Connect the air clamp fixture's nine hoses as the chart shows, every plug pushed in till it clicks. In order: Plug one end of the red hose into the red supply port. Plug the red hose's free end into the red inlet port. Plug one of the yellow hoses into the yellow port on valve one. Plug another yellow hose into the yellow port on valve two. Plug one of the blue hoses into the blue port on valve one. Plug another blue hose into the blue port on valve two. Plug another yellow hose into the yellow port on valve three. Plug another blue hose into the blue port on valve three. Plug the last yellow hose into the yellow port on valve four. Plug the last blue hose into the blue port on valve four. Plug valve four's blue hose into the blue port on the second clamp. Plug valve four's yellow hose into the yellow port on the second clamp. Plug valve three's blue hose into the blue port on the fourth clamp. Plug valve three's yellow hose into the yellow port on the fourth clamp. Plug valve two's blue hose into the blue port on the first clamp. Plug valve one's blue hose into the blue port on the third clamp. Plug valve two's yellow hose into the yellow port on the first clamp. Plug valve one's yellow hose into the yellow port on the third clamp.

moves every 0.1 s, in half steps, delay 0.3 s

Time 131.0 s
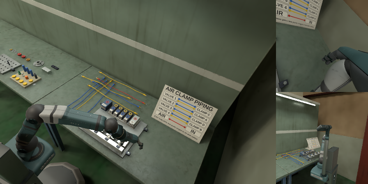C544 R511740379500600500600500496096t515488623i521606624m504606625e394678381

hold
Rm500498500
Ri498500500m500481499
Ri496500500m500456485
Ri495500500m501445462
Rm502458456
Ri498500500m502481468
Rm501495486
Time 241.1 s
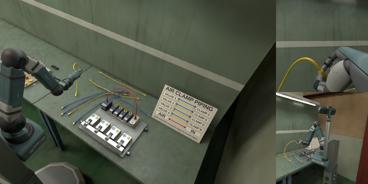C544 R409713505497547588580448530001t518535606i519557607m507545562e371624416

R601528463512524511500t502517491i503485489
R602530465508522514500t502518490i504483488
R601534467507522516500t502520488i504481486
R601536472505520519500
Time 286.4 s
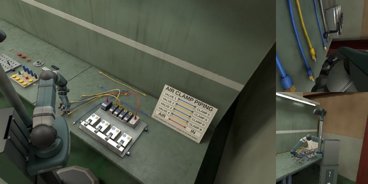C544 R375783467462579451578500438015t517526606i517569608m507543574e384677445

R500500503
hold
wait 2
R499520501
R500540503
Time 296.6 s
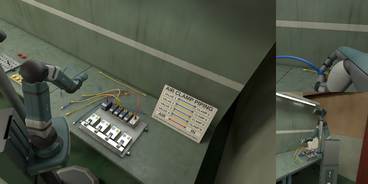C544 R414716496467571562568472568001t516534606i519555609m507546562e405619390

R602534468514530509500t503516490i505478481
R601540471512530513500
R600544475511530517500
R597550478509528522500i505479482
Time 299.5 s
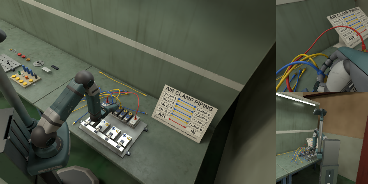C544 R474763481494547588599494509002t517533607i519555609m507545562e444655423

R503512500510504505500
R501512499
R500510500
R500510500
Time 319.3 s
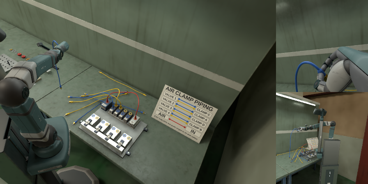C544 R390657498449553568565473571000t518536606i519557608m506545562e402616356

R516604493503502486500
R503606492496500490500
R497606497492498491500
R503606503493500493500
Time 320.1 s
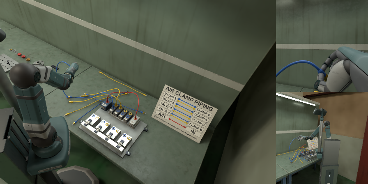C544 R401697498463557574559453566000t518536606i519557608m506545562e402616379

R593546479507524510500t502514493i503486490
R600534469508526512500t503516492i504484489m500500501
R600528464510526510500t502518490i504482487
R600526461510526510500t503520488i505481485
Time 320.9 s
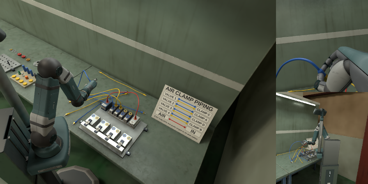C544 R436720490481547586581458541000t518536606i518557607m506545562e414626404

R596538459501526518500
R592544461495524521500
R588550465491524525500
R582558473489522527500
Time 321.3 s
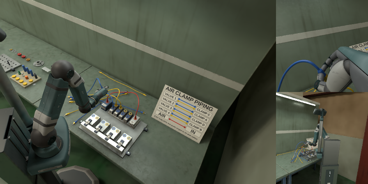C544 R457726483493541591591465523000t518536606i518557608m506545563e425631409

R576564479489520527500
R563568485491516522500
R549568488492512515500
R527546491496508507500
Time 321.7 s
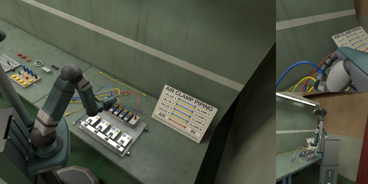C544 R475739476500546589598483509000t518536606i518557608m506545563e434635410

R512516495
Rt503518490i505481486
Rt502514493i504484489m500500499
R501500499t502510496i503488492m500500498
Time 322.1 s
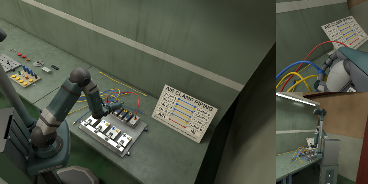C544 R483751475501549587600493502000t518536606i518557608m506545563e442643413

R501508499t501508497i502490493m500500499
R507536496500502503500
R511558498498504504500m500500501
R509556497t501509496
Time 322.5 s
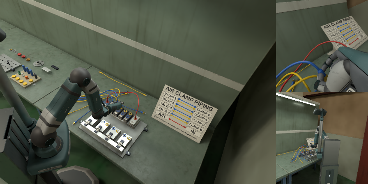C544 R483751474501550587600493502001t518535606i518557608m506545561e442643413

R503542497
R500522497i502489493
Ri502490493
hold
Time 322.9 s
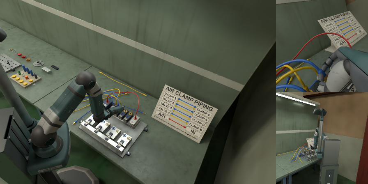C544 R485762474502550586600495501001t518535606i518557608m506545562e447651417

hold
R499504501508502500500
R498512504517504501500
R500516506520504501500
R500516506521504502500
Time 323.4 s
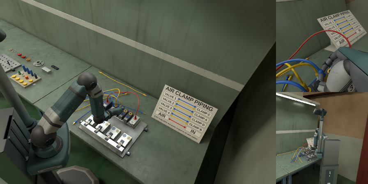C544 R485763474502550587600495501001t518535606i518557608m506545562e449654419

R500514503515502502500
R501512501508502500500
R501510501
R500510500
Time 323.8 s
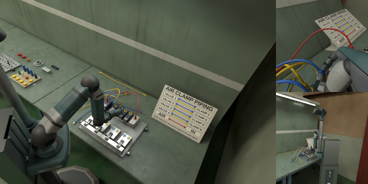C544 R485766475504538593600496498001t518535606i518557608m506545562e451662423

R499506499
hold
R500504500500500500500t502511495i503488492
Rt502513494i503486491
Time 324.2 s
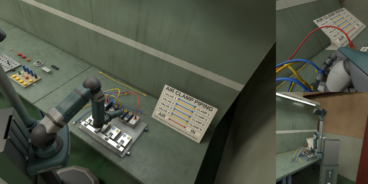C544 R485768476504534594600496497001t518535606i518557607m506545562e452666424

Rt502515492i504484489
R500502497t502517491i504483488
Rt502519489i504482486
Rt502520489i505480485
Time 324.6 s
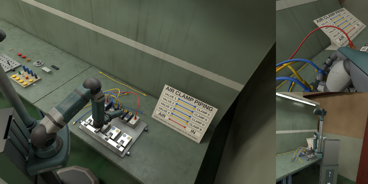C544 R485768476504534594600496497001t518535606i518557607m506545562e453666424

hold
hold
hold
Rt502518490i504481486
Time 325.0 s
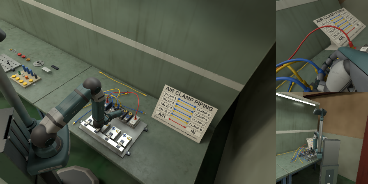C544 R485768475504534594600496497000t518536606i519557607m506545562e453666424

Rt501514493i503485489
R500502497494500500500t501510496i503488492
R499504496487498501500t500508497i502490493
R499506493482498501500t500506498i502491494
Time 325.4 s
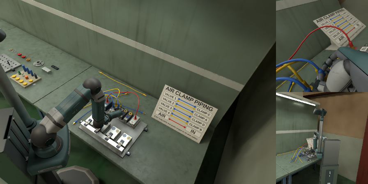C544 R485768475504534594600496497000t518536606i519557607m506545562e453666424

R500506492480498502500t500505498i502492495
R502504493483498502500t499505498
R500506494487498501500t499504499i500493496
Ri500494496
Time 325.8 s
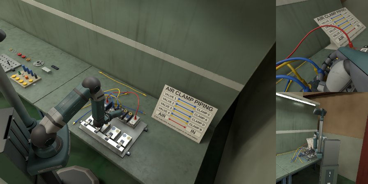C544 R485768475504539592600496498001t518535606i519557607m506545562e452663423

hold
R499502499497500500500i501495497
hold
hold
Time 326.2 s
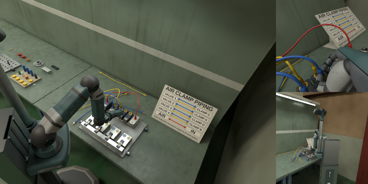C544 R485769474502549587600496500003t519534607i519557607m506545562e451659421

hold
R499504499501502501500t500509496i502492495m500499502
R500506497507504504500t500516491i503486491m500499503
R500510497510504502500t501522487i504481487m500499502
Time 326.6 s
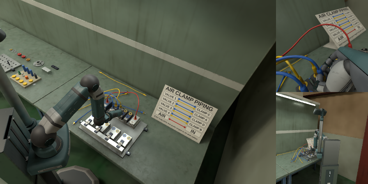C544 R485769473502550587600496500003t519534607i519557607m506545562e451659421

R501514499509500495500i504481486m500501500
R500516500505498490500
R500516500502498487500m500500499
R500520500500498486500m500500499
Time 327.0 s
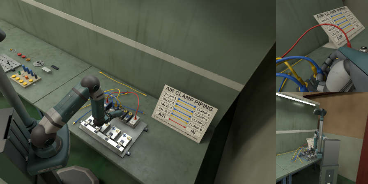C544 R485770473503546589600497498002t519534607i519557607m506544564e452661422

R500522500499498487500
R499524499499498487500t499521486i504482489
R500522500499498490500
hold
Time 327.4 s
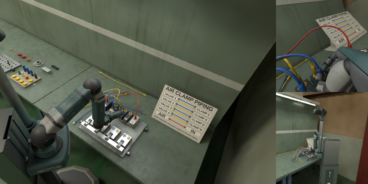C544 R485771473505543590599489500002t521534607i519557607m506545564e453667424

R500516500
hold
hold
R500508500t498518489i503484491
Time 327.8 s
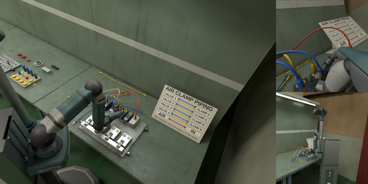C544 R485772473508543590598480501001t522535607i519557606m506545563e454670425

R500504500t499508496i501493497
R499502501t500499500i500501500
Rt500497500i500503500
Rt500495500i499505500
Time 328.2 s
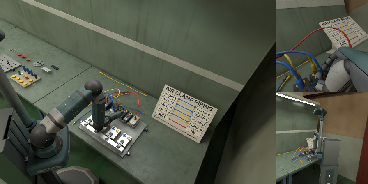C544 R485772473507543590598481501001t522535607i519557607m506545563e454670425

Rt498492499i499509500m500499504
Rt496493500i499507501m500500506
Rt496497500m500500506
Rt497500500m500500506
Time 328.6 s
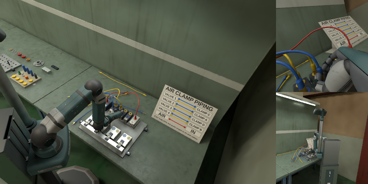C544 R485772473507543590598481501005t523532607i519560607m506545563e454670425

Rt498501500m500499505
Rm500499504
Rt498500500
hold
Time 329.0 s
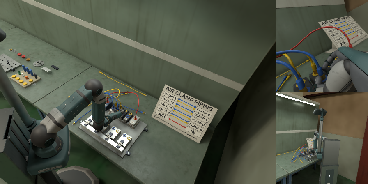C544 R485772473507543590598481501014t519527607i518566608m506545570e454670425

Rm500500501
Rt498501499
R500490492
R499472479500502500500
R498448474501504499500
R498420480t501499500
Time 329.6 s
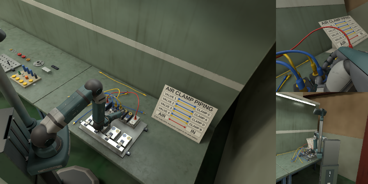C544 R485772473507543590598481501013t518527607i518567608m506544574e454669425

R499402487500502500500
R497394491500502503500t501499501
R495392494498500504500
R492392497497500506500
